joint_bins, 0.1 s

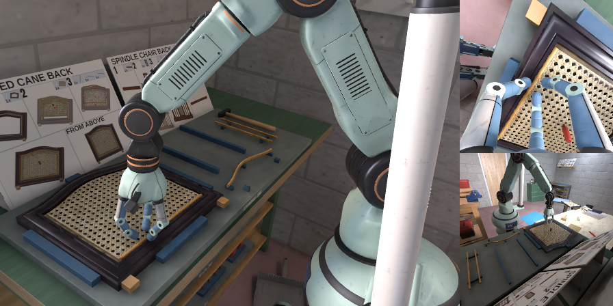R joints -30 20 112 0 40 31, 358 239 67, -5 7 -100, 100 -3 -5, 21, tips 0 -19 147, 16 9 147, -16 10 146. Torso joints 206. Base. Camera -36 680 586, 38 -79 -48, -87 -48 10

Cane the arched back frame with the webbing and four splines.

131 125 130 128 132 126 39 128 128 128 128 128 128 128 128 128 128 128 128 128
